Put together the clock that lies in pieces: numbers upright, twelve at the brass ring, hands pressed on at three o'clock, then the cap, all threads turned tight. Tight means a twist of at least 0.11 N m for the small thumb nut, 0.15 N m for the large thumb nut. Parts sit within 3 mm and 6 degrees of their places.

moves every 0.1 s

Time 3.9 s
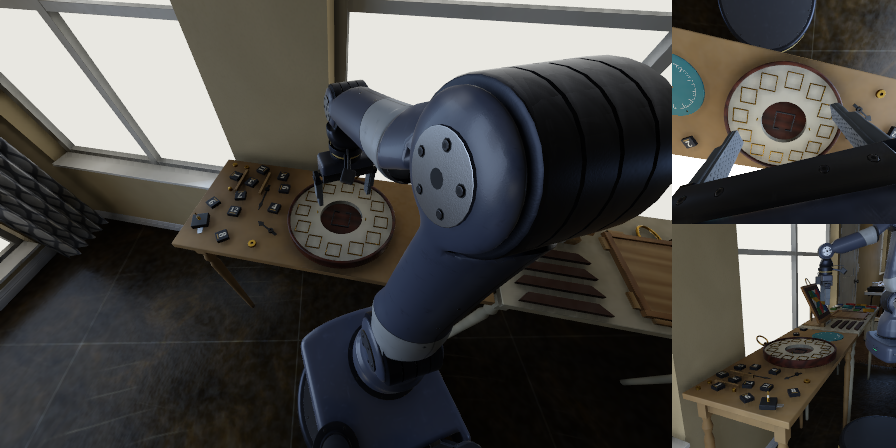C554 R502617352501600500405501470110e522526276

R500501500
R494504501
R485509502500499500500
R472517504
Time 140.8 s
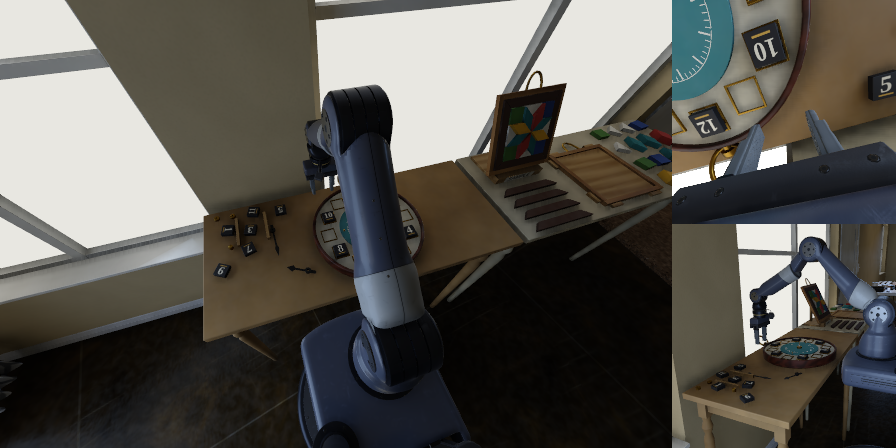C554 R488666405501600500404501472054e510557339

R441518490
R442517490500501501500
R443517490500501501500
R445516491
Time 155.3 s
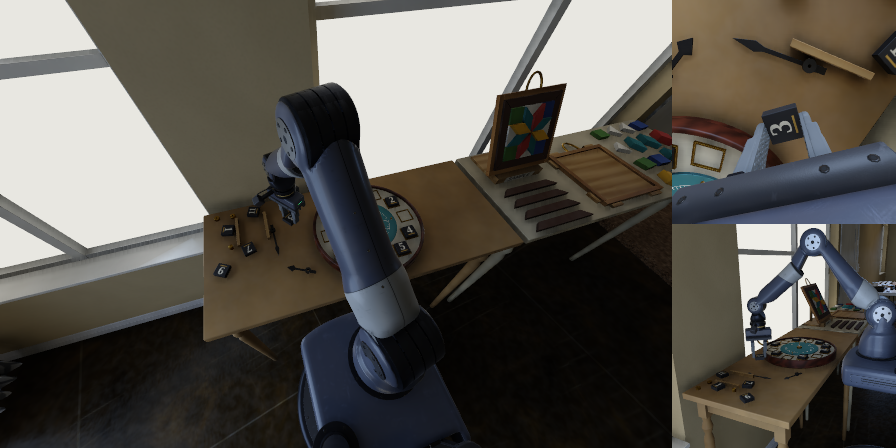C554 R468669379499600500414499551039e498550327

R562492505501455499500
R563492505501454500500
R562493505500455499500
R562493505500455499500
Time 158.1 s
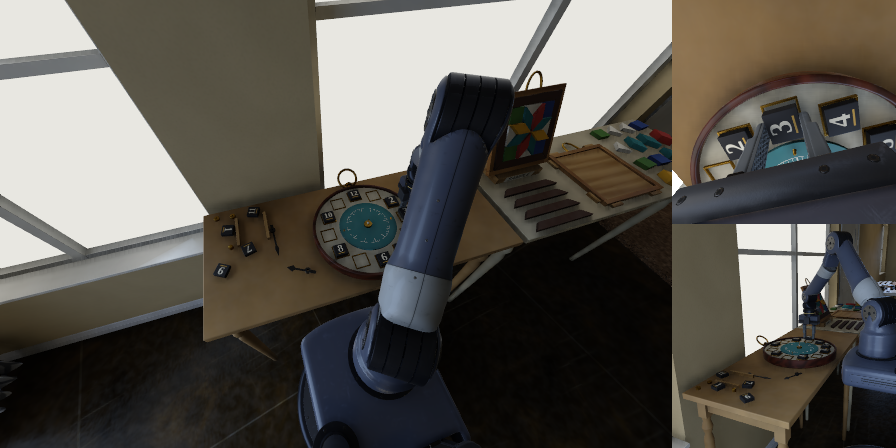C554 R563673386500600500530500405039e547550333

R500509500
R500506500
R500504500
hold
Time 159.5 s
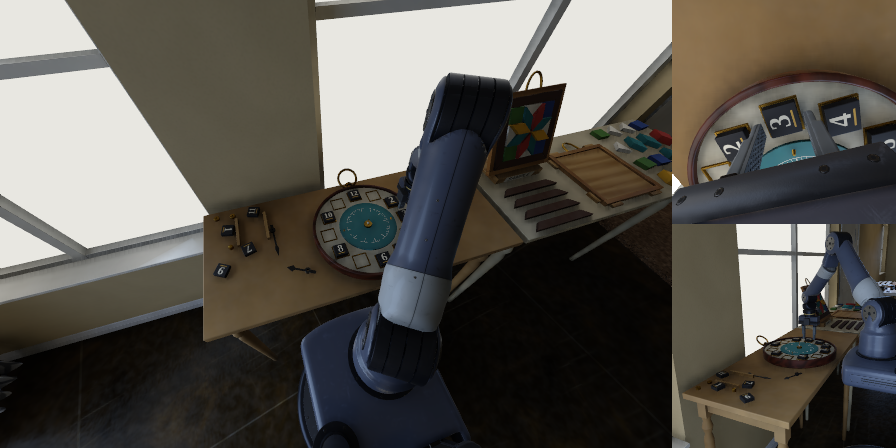C554 R562672385500600500530500405049e547550333

R477481492500502500500
R462483487500504500500
R449486483500505500500
R444490481500505501500
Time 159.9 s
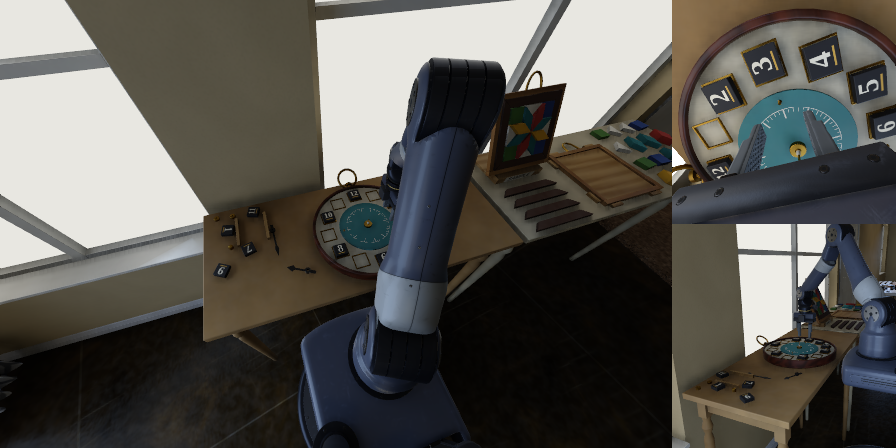C554 R544665380500600500524500403049e538543326

R443494480500506501505
R441499480499506500500
R440502480499506500500
R443504481500506501500
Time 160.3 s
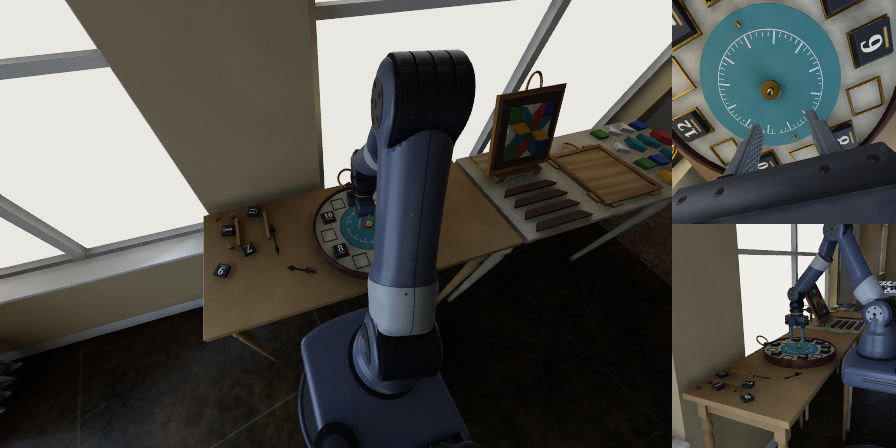C554 R518664371501600500515500401054e525539320

R442506480500505501500
R442507480500505501500
R442507481500506501500
R442507481499506501500
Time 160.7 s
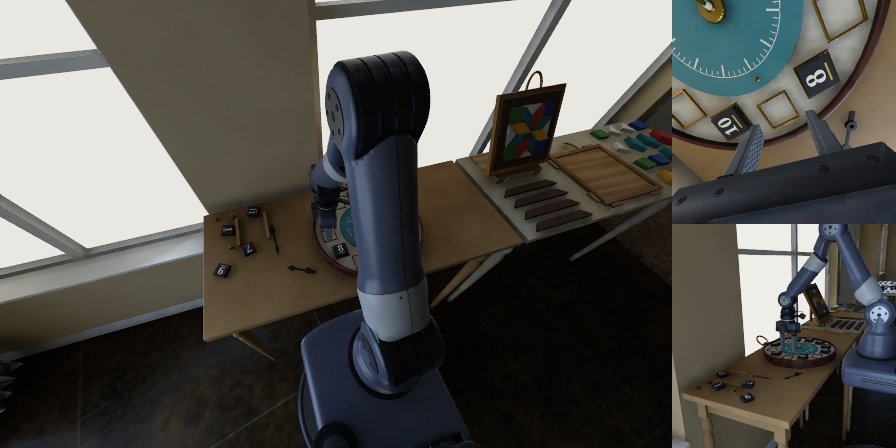C554 R493666363501600501507501400054e513539318

R442507481499506501500
R442508481500505501500
R442508481500505501500
R441508481500506501500
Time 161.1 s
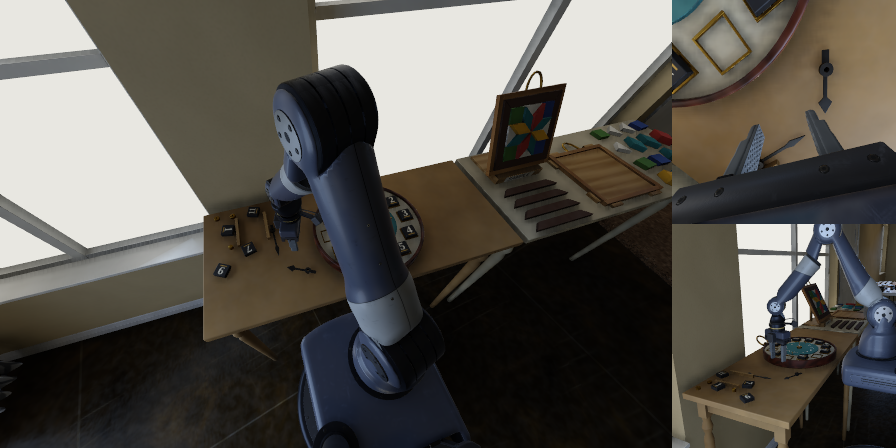C554 R468669354500600500499500400054e499541315

R441508481500506501500
R441507480499506501500
R441507481499506501500
R442508481500505500500
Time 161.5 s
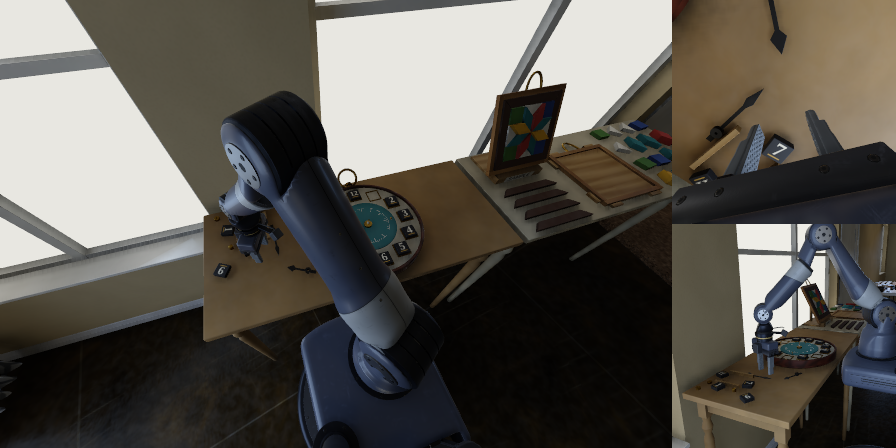C554 R442672346500600500489500401054e485547312

R442508481500505500500
R443507481500505501500
R446507482500505501500
R457506486499504501500
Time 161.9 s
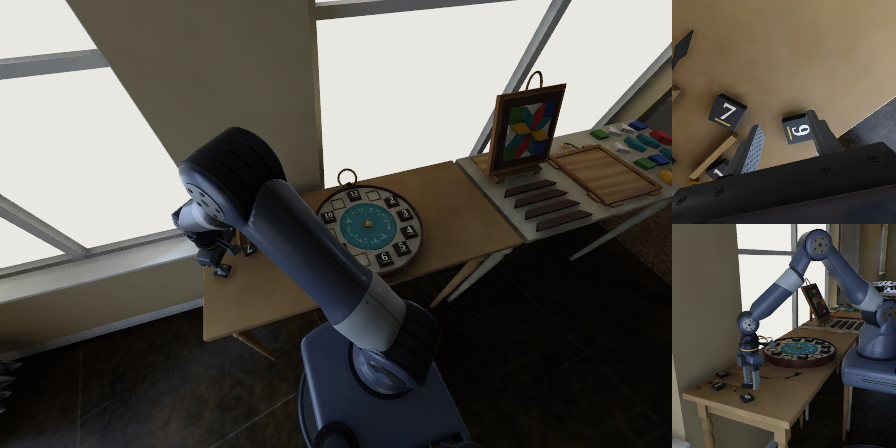C554 R420674339501600501483501401054e471556308

R471504491499503501500
R487501496
R496501498
hold
hold
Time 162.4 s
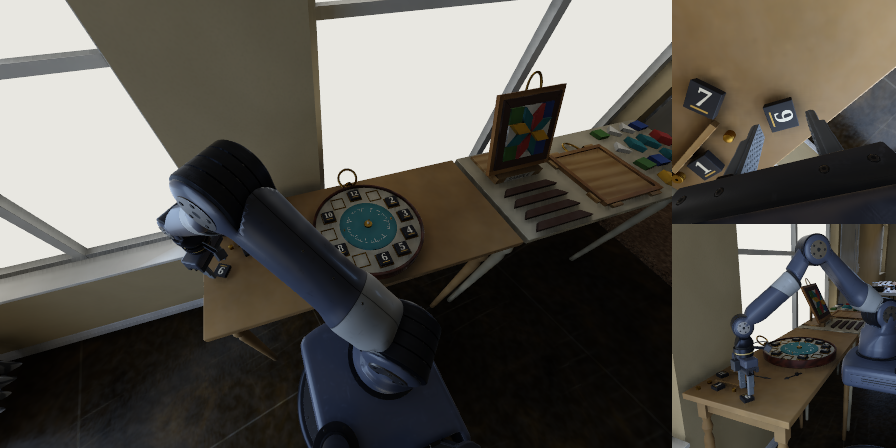C554 R412675336500600500480500402054e467559307

hold
hold
R502500501
hold
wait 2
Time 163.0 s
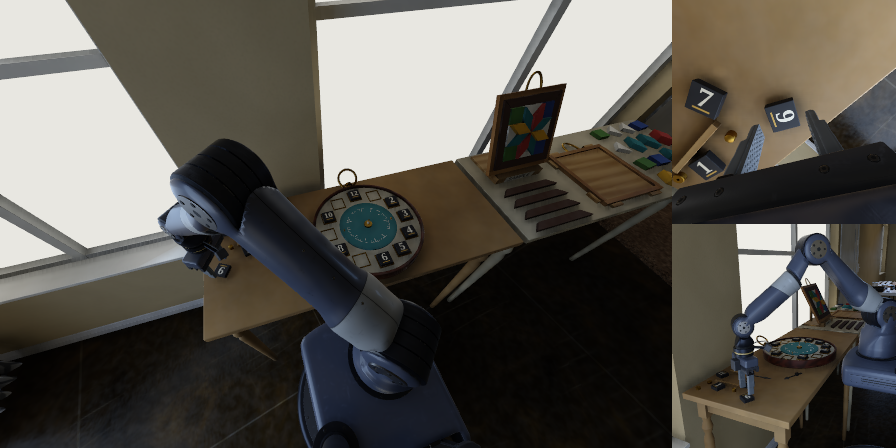C554 R413675337500600500480500402054e467559307

R501504500
R501509501
R501512502
R501514502
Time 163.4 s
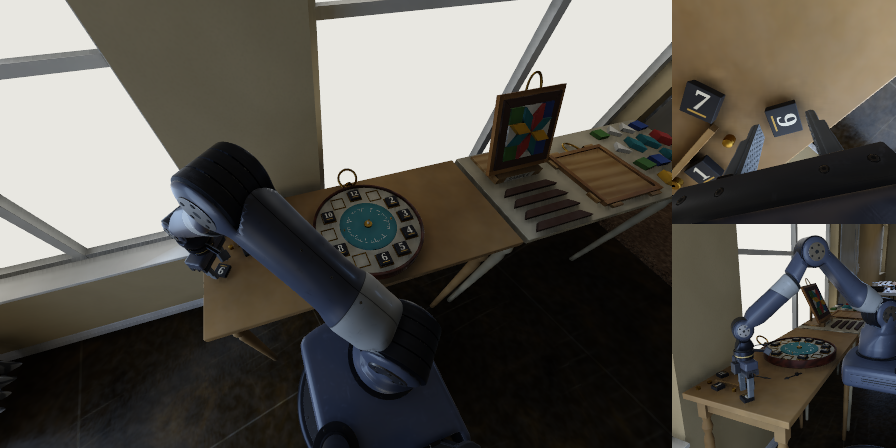C554 R413679337500600500480500402054e466561308

R500514501
R500511500
R501507499
hold
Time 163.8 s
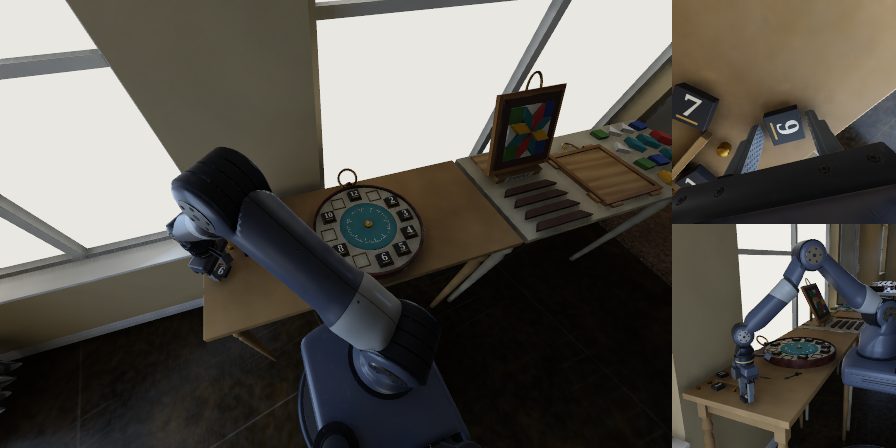C554 R413683337500600500480500402054e464563309

hold
R500500500500500500460
R500500500500500500460
R500500500500500500460
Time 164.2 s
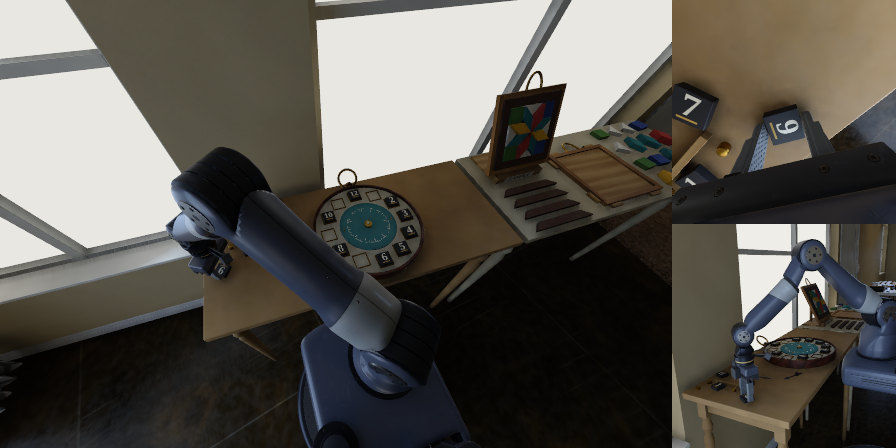C554 R413683337500600500480500402040e464563309

R501501500500500500460
R501501500501500500490
R501501500501500500490
R501501500500500500490
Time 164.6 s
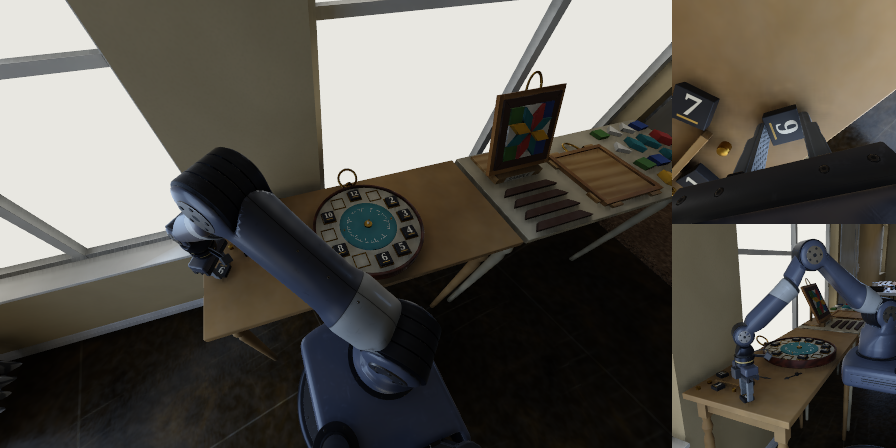C554 R413683337500600501480501402039e464563308

hold
hold
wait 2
R502496500500501500500
R505490502500504500500
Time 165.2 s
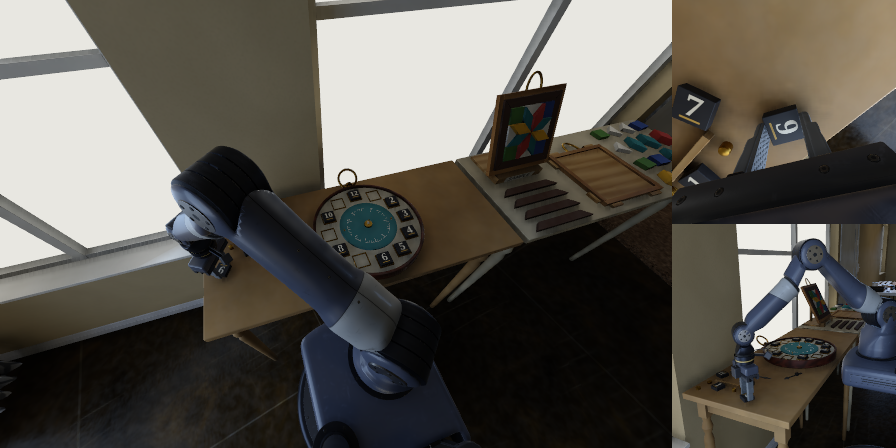C554 R413681337500600500479500402039e465563308

R517485506500515500500
R531484510500527500500
R543486514500538500500
R552489517500546500500
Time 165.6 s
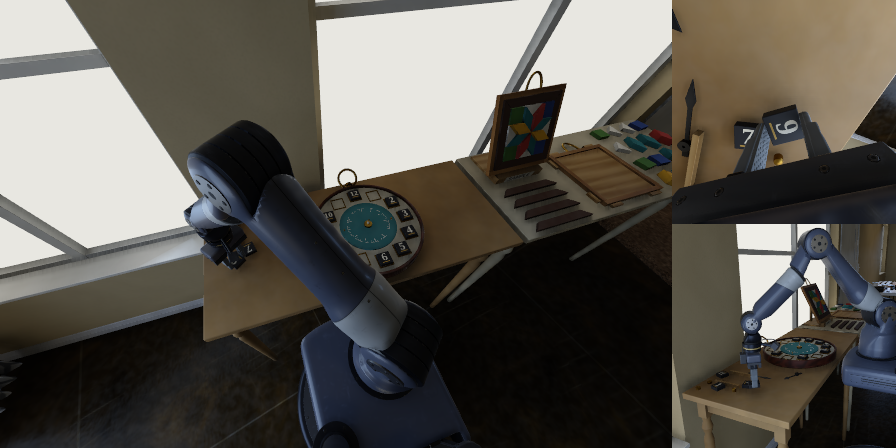C554 R428675342500600500437500422039e473555310

R554492518500548500500
R555493518499549499500
R554494518499549499500
R555494518500549499500
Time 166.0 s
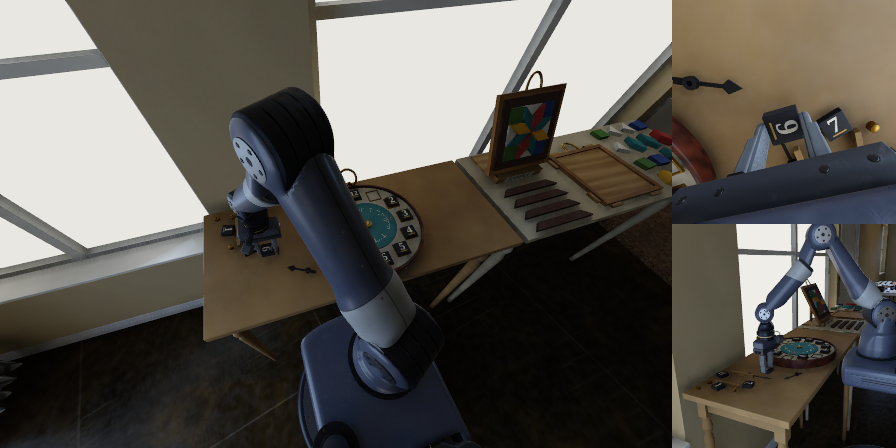C554 R452672350500600500401500485039e487547313

R554494518500548499500
R554494518500549499500
R554495518500549499500
R554497518500549499500
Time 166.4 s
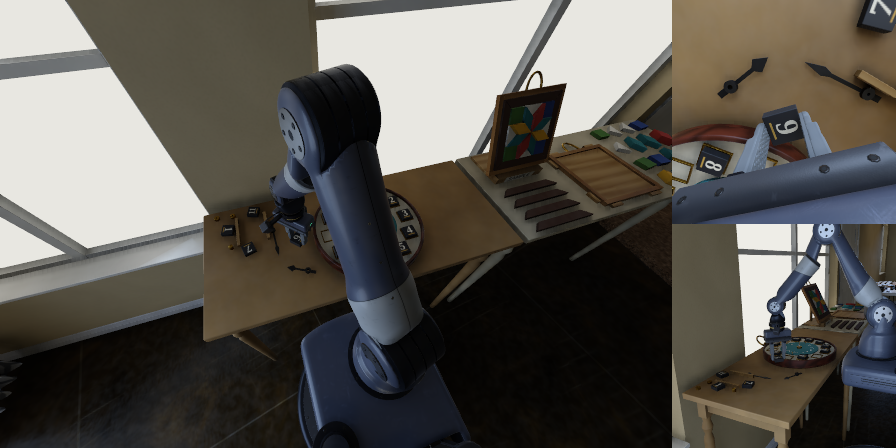C554 R476669358500600500417500556039e500542316

R553500518500548499500
R550502517500545499500
R539504513500535499500
R527505509501524499500
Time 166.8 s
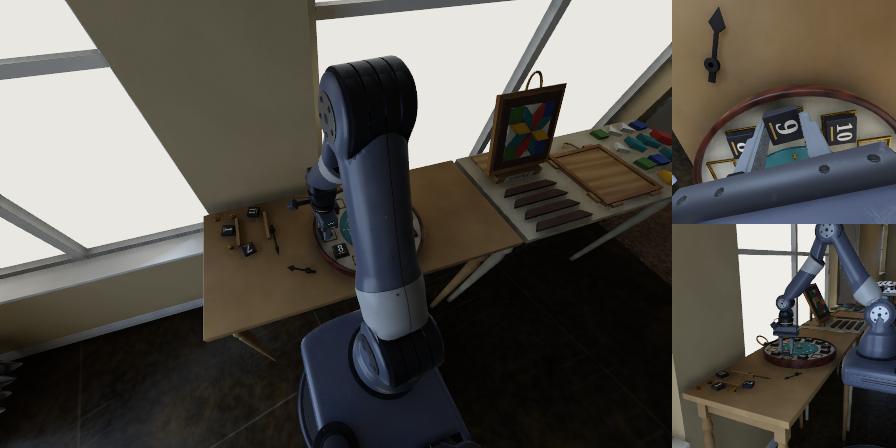C554 R493669364500600499460501592039e510541320

R514504505501512499500
hold
R500501500500500500500
hold
hold
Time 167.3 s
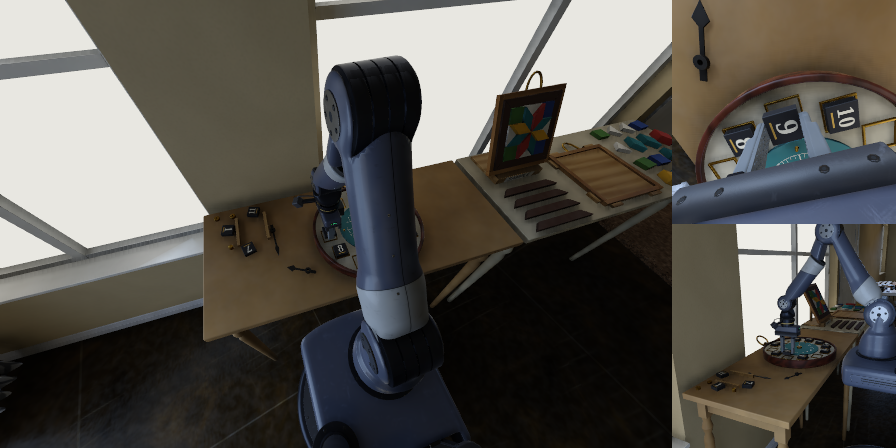C554 R497670365501600500470500595039e512541321

R499503501
R499506501
R499509501
R499510501
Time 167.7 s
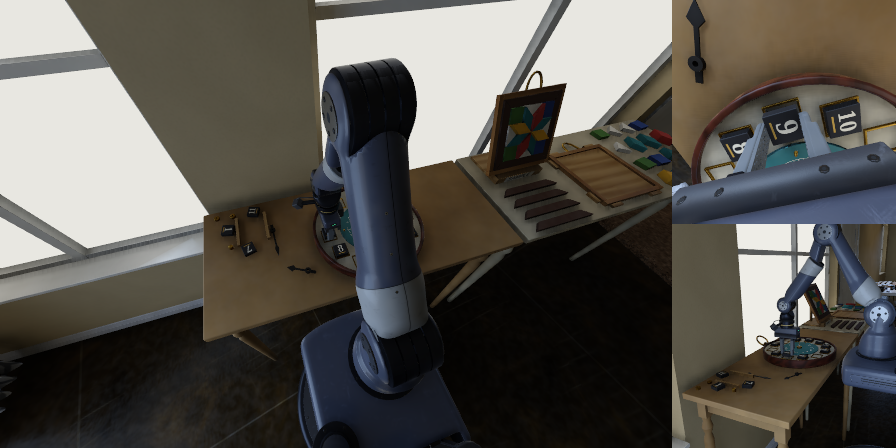C554 R496673365501600500470500595039e511542323

R500510501
R500508500
R500505500
hold
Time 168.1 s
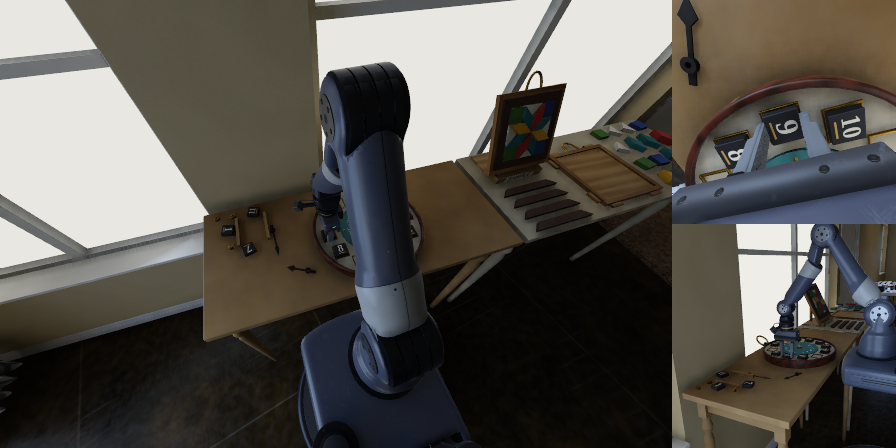C554 R496675366501600500470500595039e510544325

hold
hold
hold
hold
R500501499
hold
hold
R500502499500500500510
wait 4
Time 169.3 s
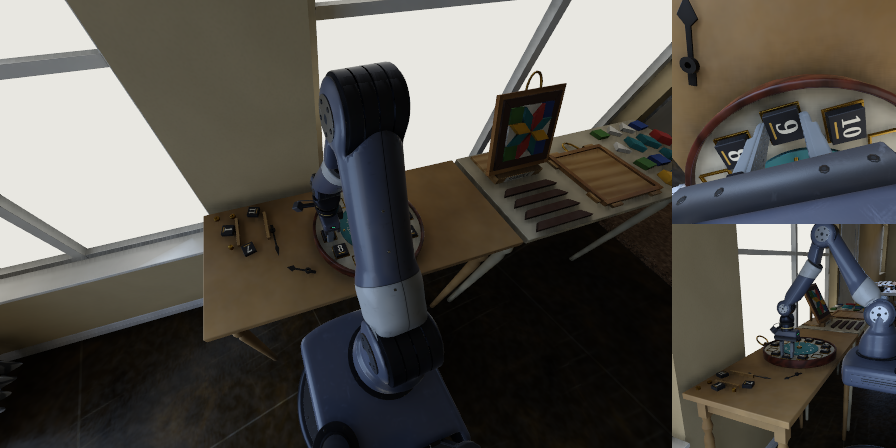C554 R496675365501600500470500595044e510544325

R500501500
hold
hold
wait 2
R500496500
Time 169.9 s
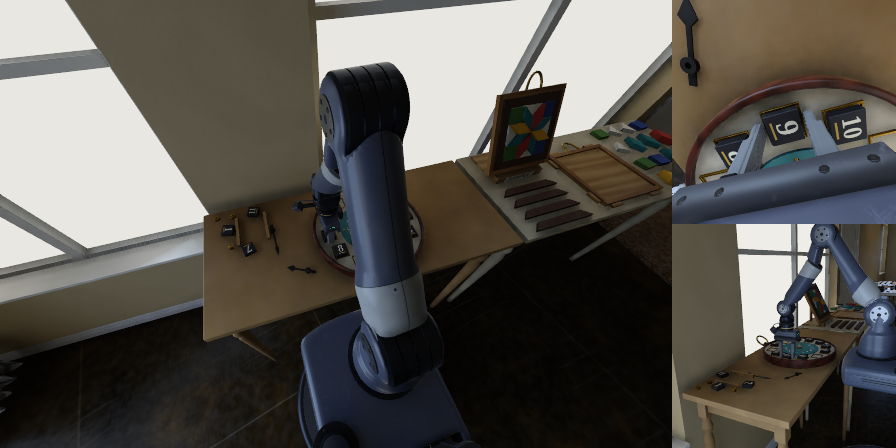C554 R496675365501600500470500595049e510544325

R498490500
R488487501500501501500
R476487502500502501500
R461493503500503500500
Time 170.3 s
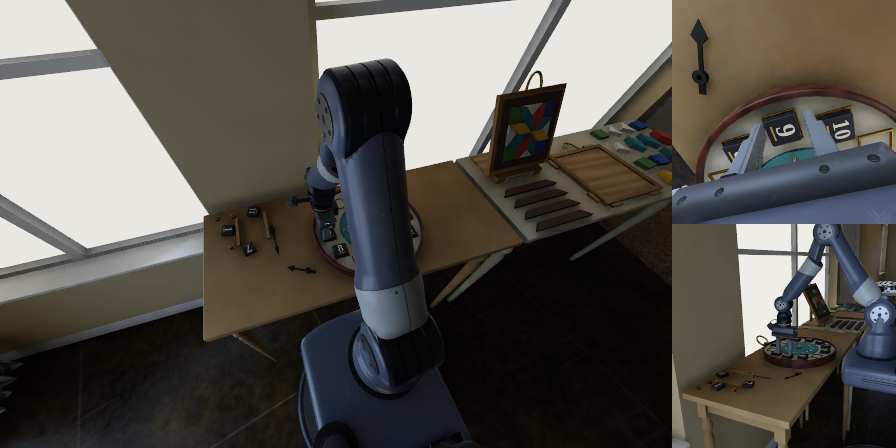C554 R491670366500600500471500596049e509542322

R448499505500504500505
R442503505499505500500
R440505505500505500500
R440506506500505500500
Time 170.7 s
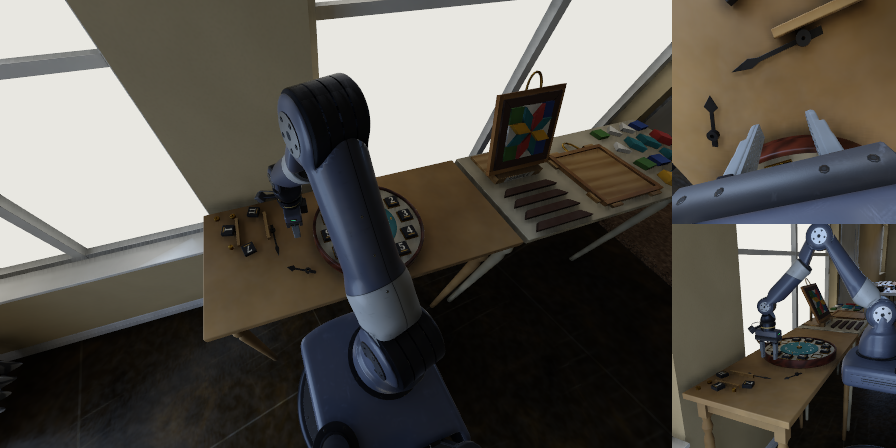C554 R467670368501600500478500598054e496547323

R440506506500505501500
R441506505500504501500
R440506505500504501500
R441505506500505501500
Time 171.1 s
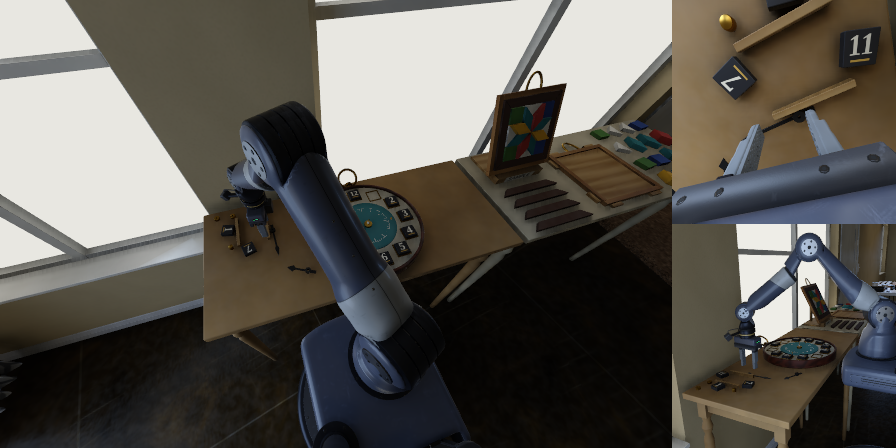C554 R440673371501600500485500599054e482558324

R441505506500505501500
R443506505500504500500
R445506505500504500500
R457505504500503501500
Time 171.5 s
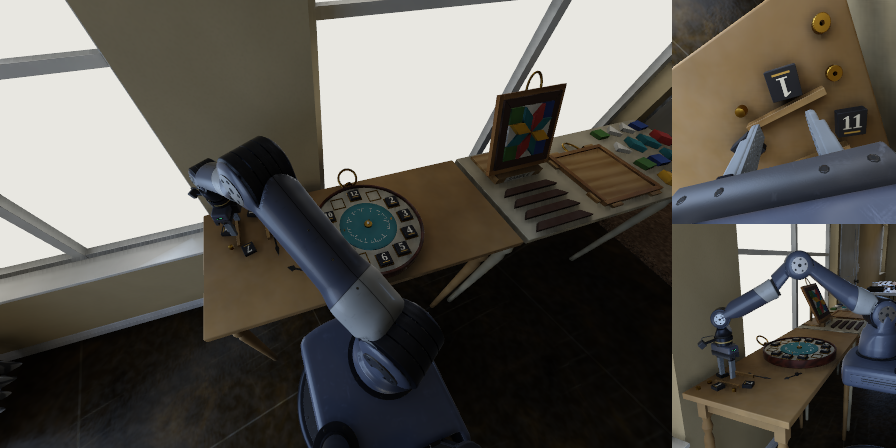C554 R415675374501600499492501600054e469573326

R471503503501502501500
R486501502501501501500
hold
hold
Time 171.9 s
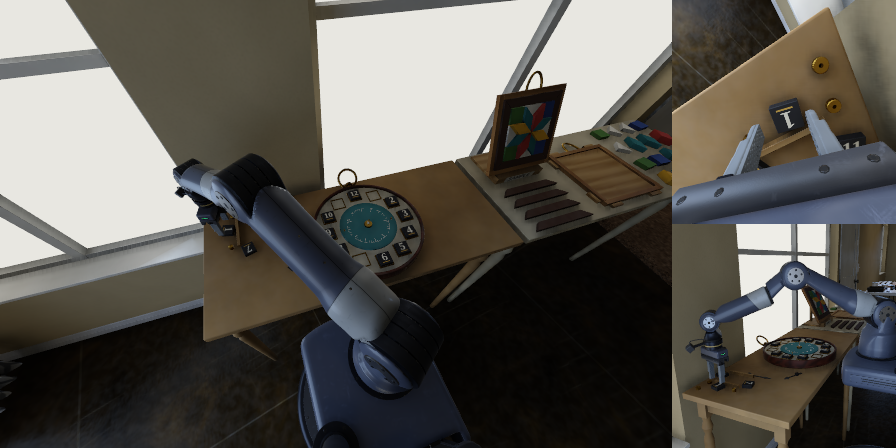C554 R407676374501600500494500600054e465579326

hold
hold
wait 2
R501500501
hold
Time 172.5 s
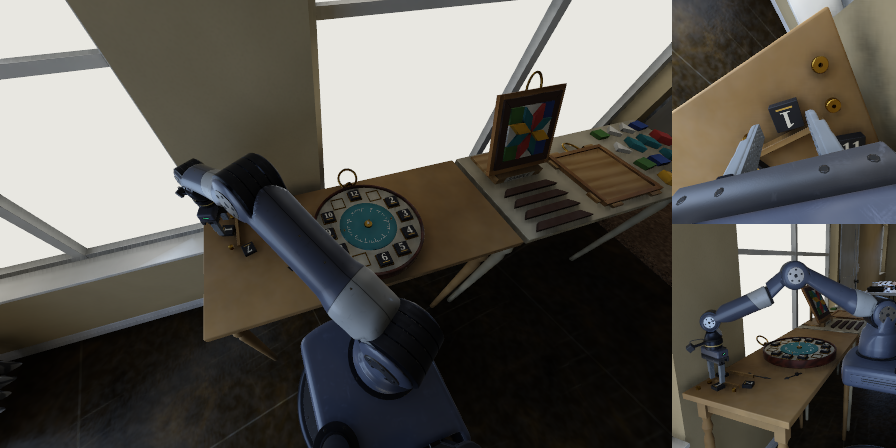C554 R407676375500600500494500600054e465579326

hold
hold
R501504500
R502508501500499500500
R502512502500498500500
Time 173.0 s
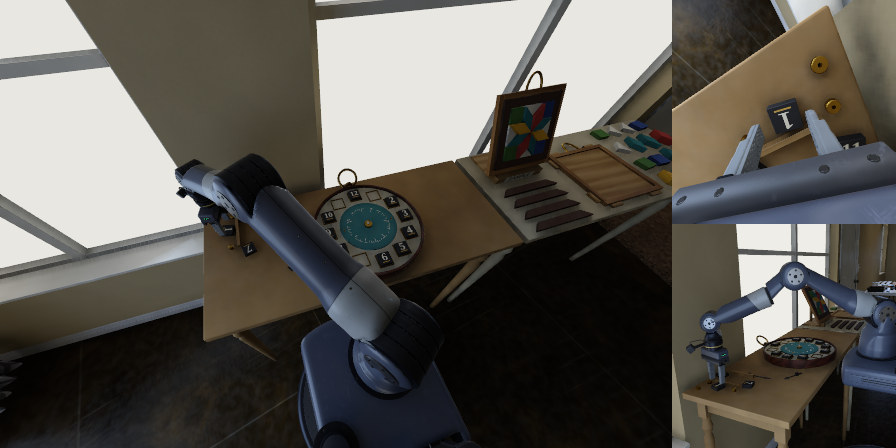C554 R407677375500600500494500600054e465580326

R502514501
R501513500
R501511500
R500507500
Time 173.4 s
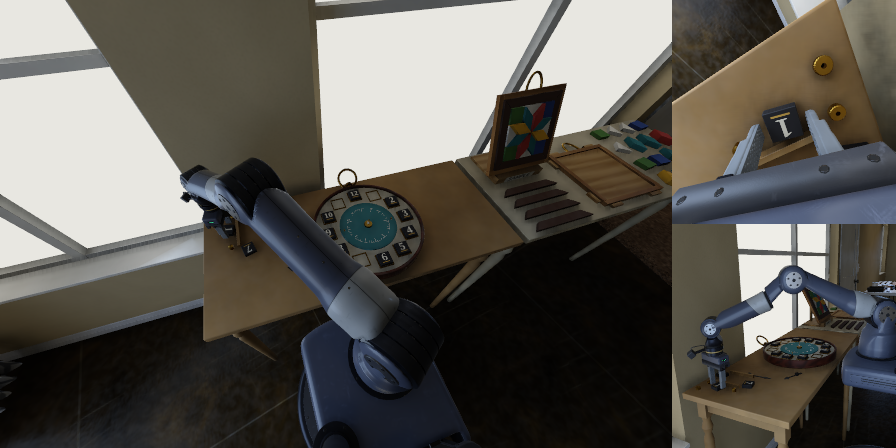C554 R408682375500600500492500600054e464583327

hold
hold
R501500500500500500460
R501500500500500500460
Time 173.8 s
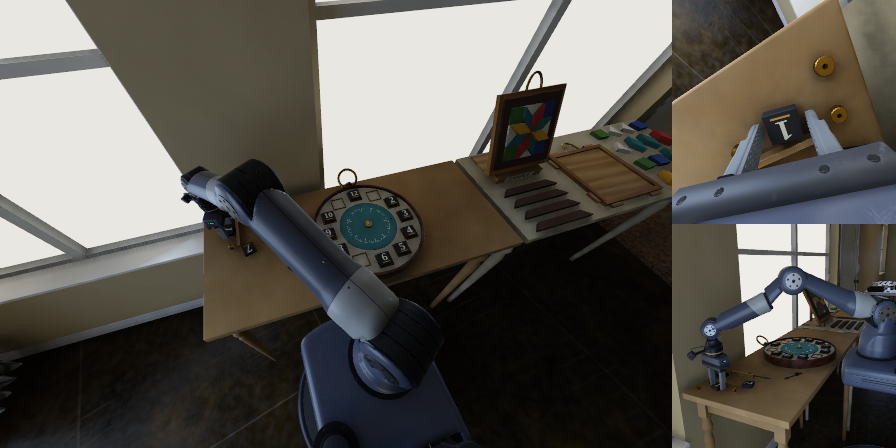C554 R408683376500600500492500600049e464584327

R501501500500500500460
R501501499500500500460
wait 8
R500501499
hold
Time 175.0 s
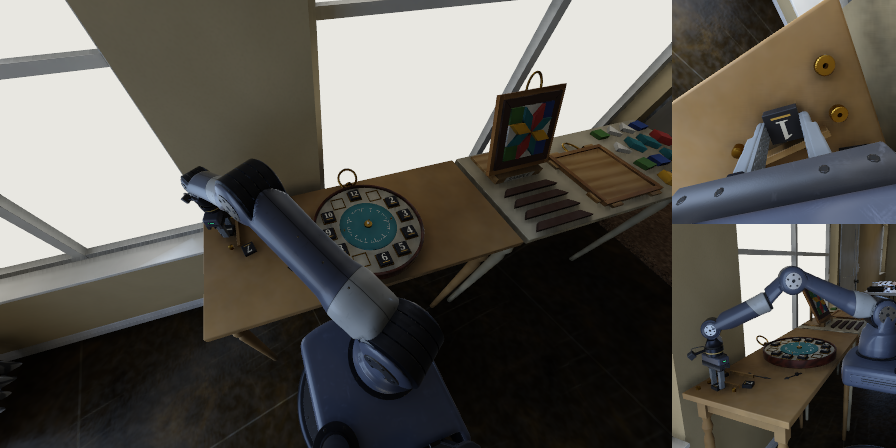C554 R408683375500600500492500600039e464584327

hold
hold
R501494500
R504486501500498500500
R516481504500494500500
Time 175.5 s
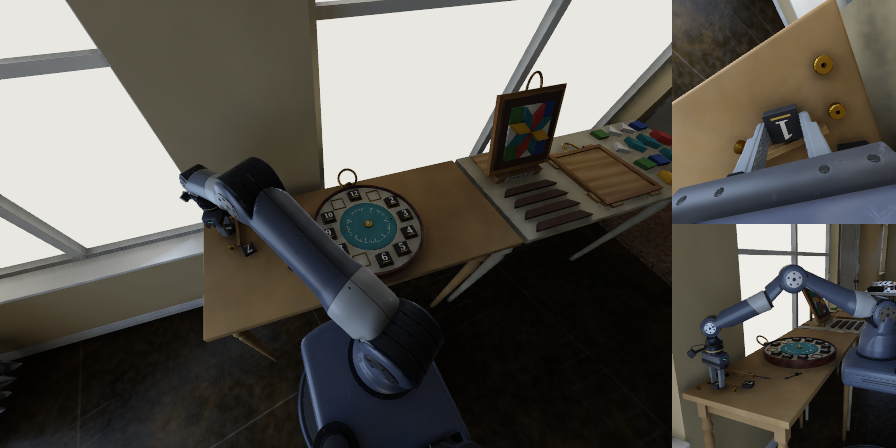C554 R408680375501600500491500600039e465581327

R530481508500489500500
R544485512500483501500
R555491515500479500500
R561494516500477500500
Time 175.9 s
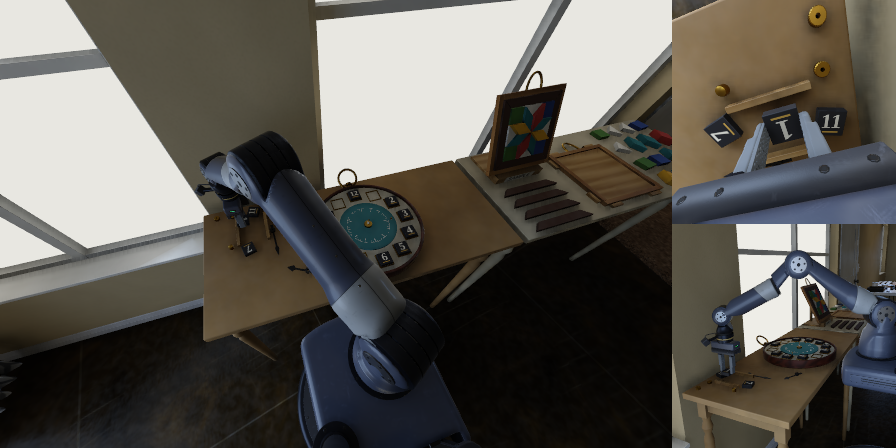C554 R426673380500600500468500595039e475569329

R561495516500476500500
R560495516500476499500
R560495516500476499500
R560494516500476500500
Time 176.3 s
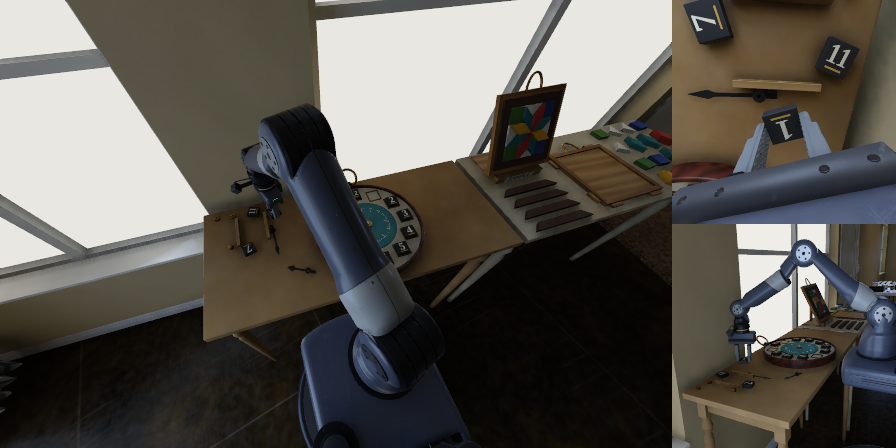C554 R452671387500600500436500577039e489560332

R561494516500476500500
R561495516501476500500
R560496516501476499500
R560497516501476499500
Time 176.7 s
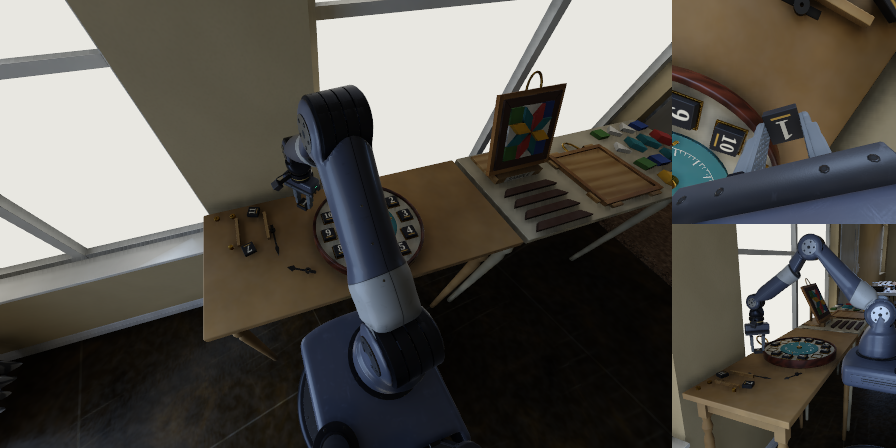C554 R479668394500600500413500549039e503555335

R559498516500476500500
R560499516500476500500
R560500516500476499500
R560501516500476499500
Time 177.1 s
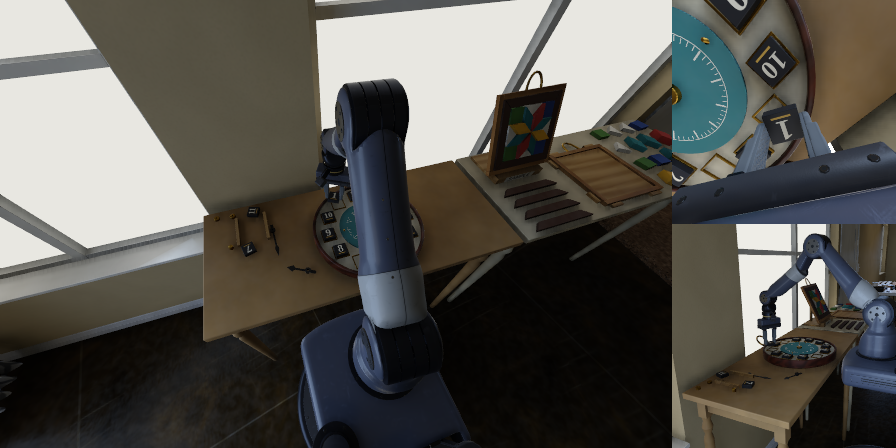C554 R505668401500600500401500516039e516554338

R560501516501476500500
R558503516501477500500
R556505515500478499500
R543507511500483499500
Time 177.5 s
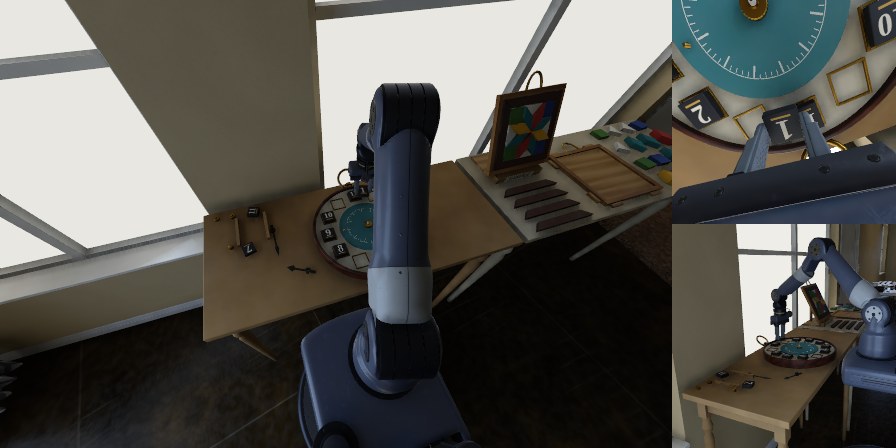C554 R530669408500600500402500481039e529557342

R528506508501489500500
R515504504501494500500
hold
hold
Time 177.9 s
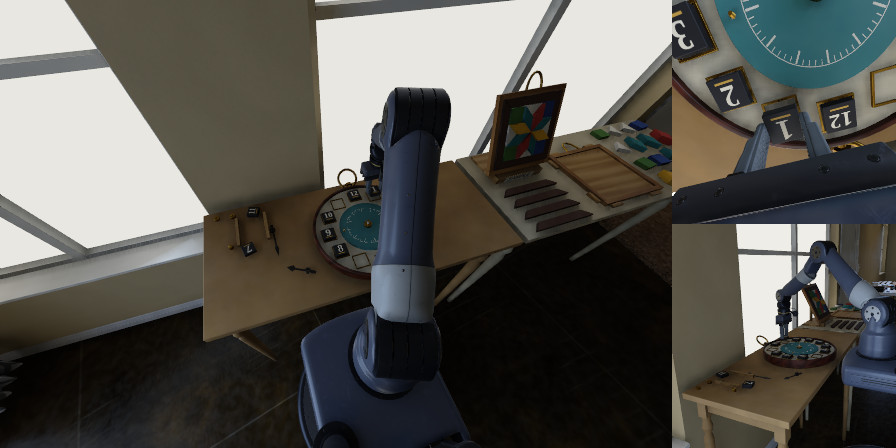C554 R538670410500600500405500470039e534559344

hold
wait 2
R499500500
hold
hold
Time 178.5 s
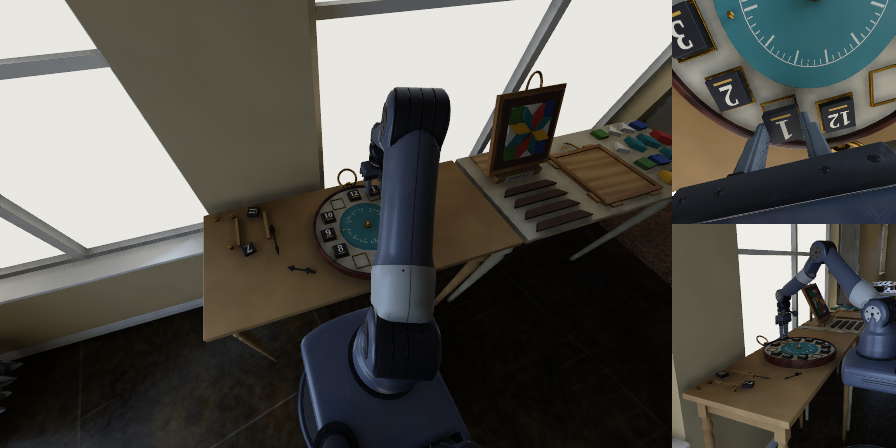C554 R538670410500600500404500470039e533559343

hold
R500505499
R501508499
R501510499
R501511499
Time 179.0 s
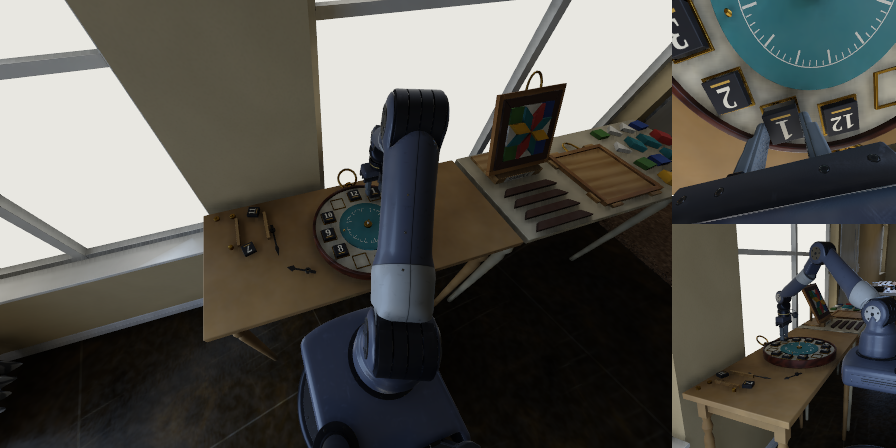C554 R538673410500600501404500470039e533560344

R501509499
R501507500
R500504500
hold
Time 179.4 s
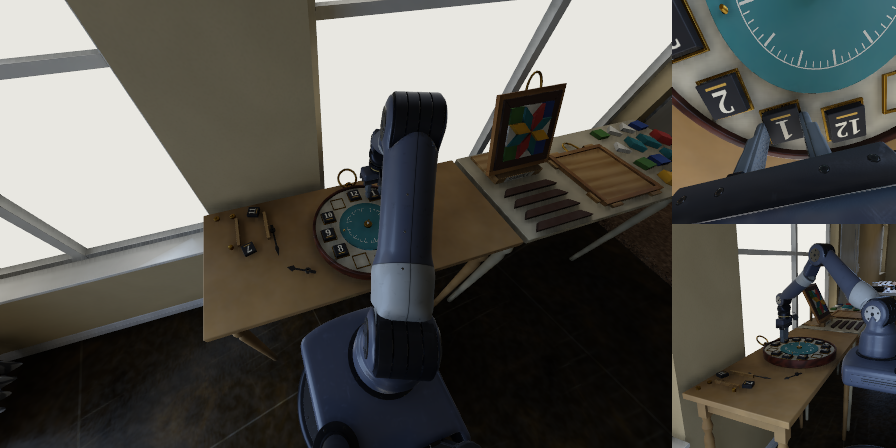C554 R538675410500600500404500470039e534562346

hold
R500501499500499500510
hold
R500501500500500500500
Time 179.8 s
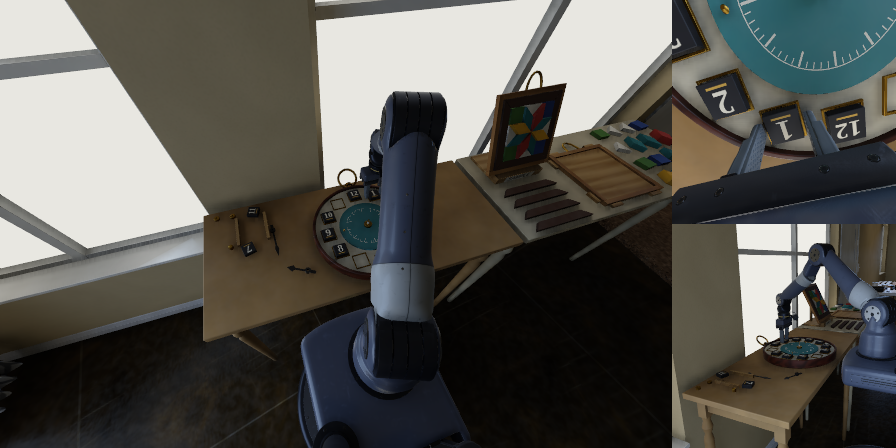C554 R538675410500600500405500470049e534562345

R500501500
hold
hold
hold
R500495500
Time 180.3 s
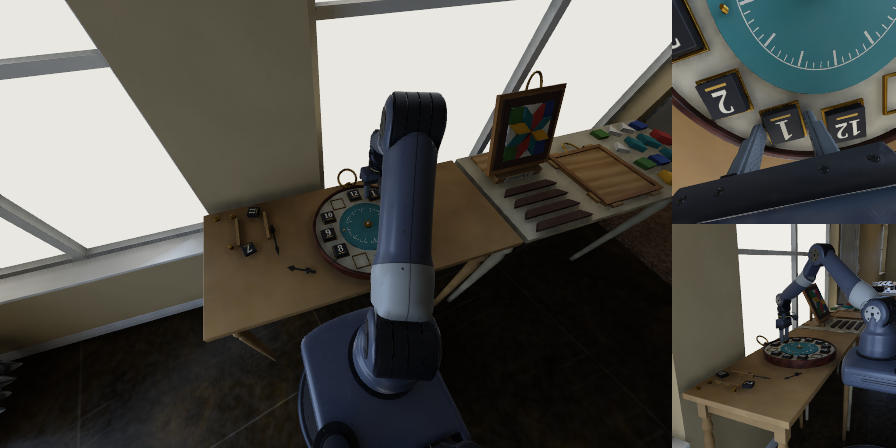C554 R538675410500600500405500470049e534562346

R498490498500501500500
R488487494500504500500
R476487488500508500500
R461492481500513500500
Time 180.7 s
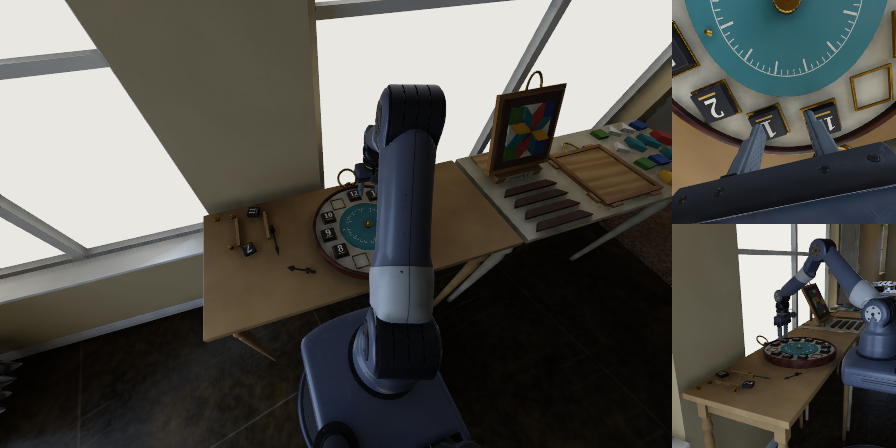C554 R531670406500600501402501478049e531557342

R450497475500518500500
R445500472499520500500
R444500471499520501505
R445501472500519501500
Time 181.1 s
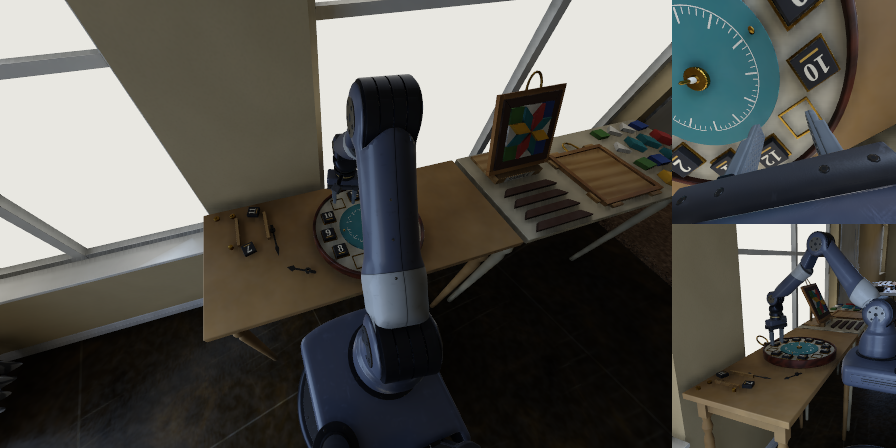C554 R507669394500600500400500508054e519552336

R443501472500519500500
R445501473499519500500
R444501472500520501500
R444503472500520501500
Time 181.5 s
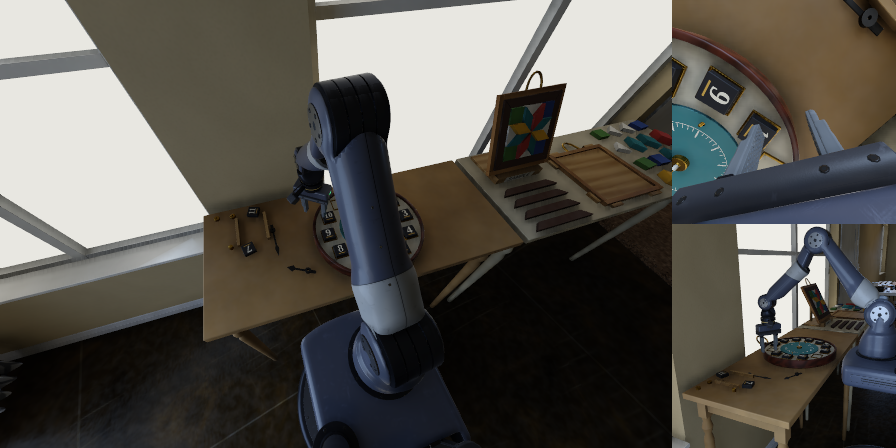C554 R482669383501600501407500536054e506549330

R445505472499520500500
R444507472499520500500
R445507473500519501500
R444507473500519501500
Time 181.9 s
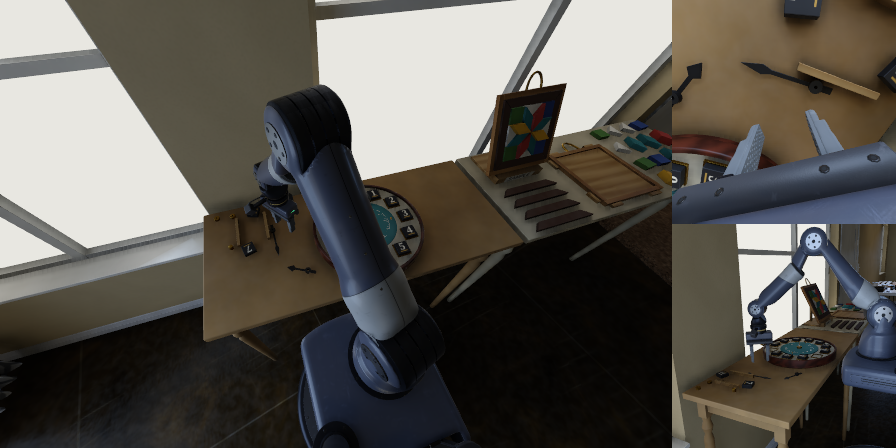C554 R457672371501600500421500562054e493551325

R446507473500519501500
R446508472500520500500
R449507474499519500500
R459506480499514501500
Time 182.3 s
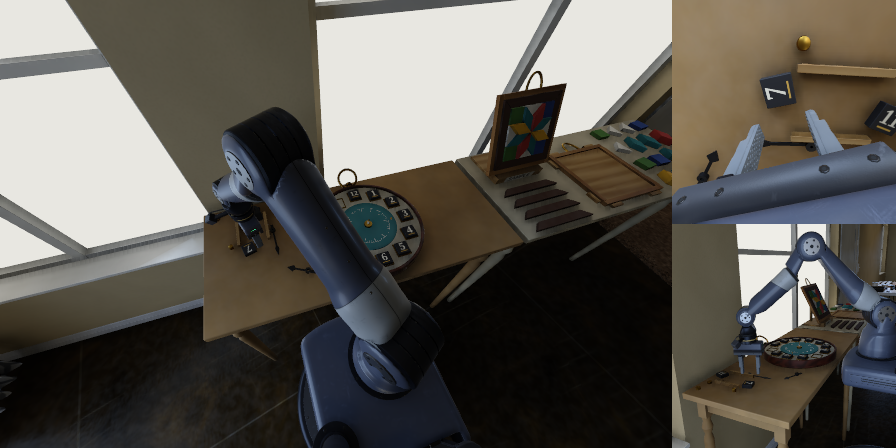C554 R435675360501600500442501581054e480556320

R473504486500510501500
R487502493
R497502498
R500501500
